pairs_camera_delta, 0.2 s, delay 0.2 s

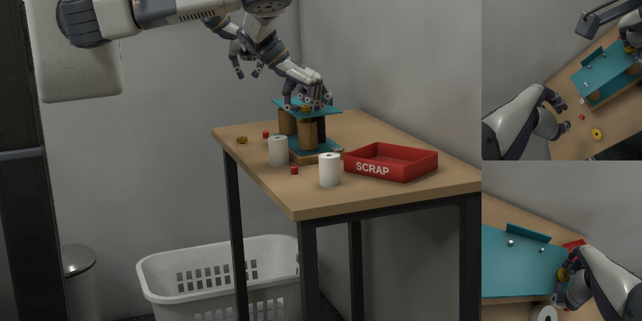R 155 -112 1865, 8 95 29, 98 -2 -19, 19, tips 17 23 107, 17 70 108, 6 44 65, -10 42 58, -22 41 52. L 19 -226 2055, 8 96 28, -97 14 -20, 21, tips 14 -29 124, 23 -65 125, 6 -65 125, -10 -40 66, -22 -39 60. Base. Camera 540, -8 -96 -28

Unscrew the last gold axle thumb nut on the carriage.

R: position x=-3 y=+1 z=+1 rotation rx=+3.7 ry=+53.3 rz=+15.5 grip=-1 thumb thumb_x=+0 thumb_y=+0 thumb_z=+1 index index_x=+0 index_y=+0 index_z=+0 middle middle_x=+0 middle_y=-1 middle_z=+7 ring ring_x=+0 ring_y=-1 ring_z=+6 little little_x=+0 little_y=+0 little_z=+6 | L: position x=+0 y=+0 z=+0 grip=+1 thumb thumb_x=+0 thumb_y=+0 thumb_z=+0 index index_x=+0 index_y=+0 index_z=+0 middle middle_x=+0 middle_y=+0 middle_z=+0 little little_x=+0 little_y=+0 little_z=+0 | base forward=+0 left=+0 turn_left=+0.0
